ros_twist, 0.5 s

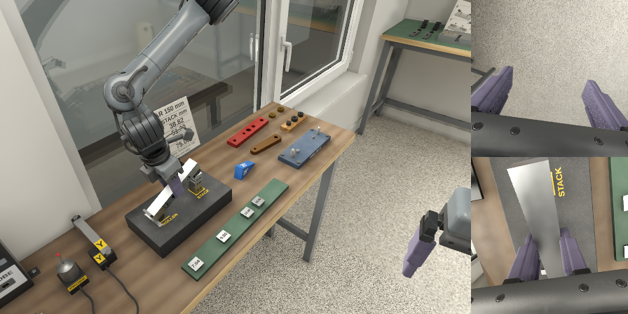R 390 -467 114, -21 5 -98, 23 97 0, 30. L 515 88 317, 0 0 -100, 0 100 0, 94. Base. Camera 809 -60 667, -69 -37 -63, -47 89 -1

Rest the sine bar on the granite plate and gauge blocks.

right_twist: {linear: {x: 0.000, y: 0.000, z: -0.012}, angular: {x: 0.00, y: 0.00, z: 0.00}}
right_gripper: {position: 0.046}
left_twist: {linear: {x: 0.000, y: 0.000, z: 0.000}, angular: {x: 0.00, y: 0.00, z: 0.00}}
left_gripper: {position: 0.094}
cmd_vel: {linear: {x: 0.000, y: 0.000}, angular: {z: 0.000}}
